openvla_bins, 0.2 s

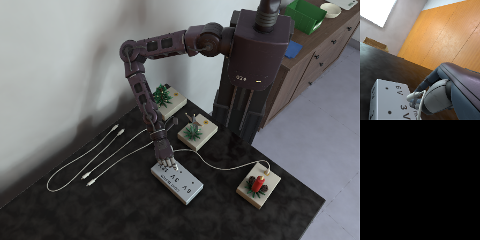R -23 174 1058, 31 81 50, 16 48 -87, 1, tips 12 29 105, 14 48 106, 6 37 57, -8 35 51, -18 34 45. Base. Camera 2071, 0 -57 -82

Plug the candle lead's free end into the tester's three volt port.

127 128 129 118 102 125 0 128 128 128 128 128 128 128 128 128 128 128 128 128 128 128 128 128 128
